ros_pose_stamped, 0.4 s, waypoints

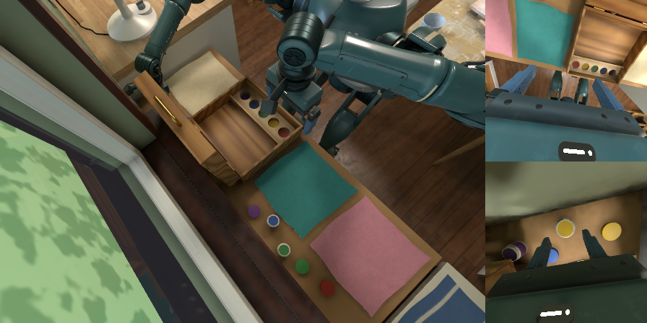R 618 -321 64, 25 -1 -97, 1 -100 1, 60. L 396 128 330, 0 0 -100, 0 -100 0, 110. Base. Camera 635 324 829, -14 -33 -93, -77 63 -10
right_pose: {position: {x: 0.6184, y: -0.3205, z: 0.0642}, orientation: {x: 0.992, y: 0.006, z: 0.126, w: 0.006}}
right_gripper: {position: 0.0603}
left_pose: {position: {x: 0.3963, y: 0.1282, z: 0.3301}, orientation: {x: 1.000, y: 0.001, z: 0.001, w: 0.000}}
left_gripper: {position: 0.1100}
base: {forward: 0.0000, left: 0.0000, turn_left: 0.000}

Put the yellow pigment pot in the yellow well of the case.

right_pose: {position: {x: 0.6357, y: -0.3215, z: 0.0344}, orientation: {x: 0.992, y: 0.007, z: 0.127, w: 0.005}}
left_pose: {position: {x: 0.3966, y: 0.1282, z: 0.3300}, orientation: {x: 1.000, y: 0.001, z: 0.000, w: 0.000}}
base: {forward: -0.0001, left: -0.0001, turn_left: 0.000}
